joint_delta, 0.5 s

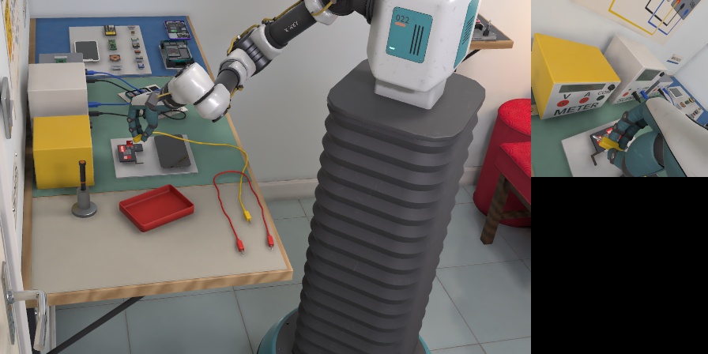R joints -12 45 113 -1 -108 107, 306 -534 102, 5 -16 -99, -16 -98 15, 5, tips 15 36 124, 24 57 125, 5 55 125, -10 43 56, -22 42 51. Torso joints 436. Base. Camera 1535 390 1020, -75 -36 -56, -48 88 8

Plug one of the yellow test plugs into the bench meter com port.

R481548456576502693495t503524490i498489496m500489494r500500500l500500500 B500500500
